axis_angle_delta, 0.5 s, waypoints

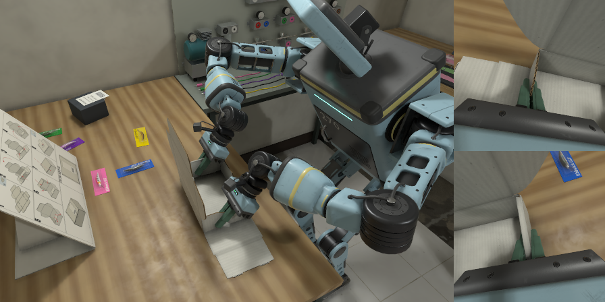R 582 -123 854, 61 -3 -80, -5 -100 0, 9. L 608 96 847, 65 -3 -76, -4 -100 0, 3. Base. Camera 826 596 1550, -34 -69 -63, -90 44 -1

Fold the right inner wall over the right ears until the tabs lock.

right position: 0.2 0.0 -2.9; rotation: 0.41 -0.88 -0.24 0.1; gripper: 0.7
left position: 0.2 0.2 -0.8; rotation: 0.90 -0.43 0.01 0.2; gripper: 0.0
base: 0.0 0.0 0.0
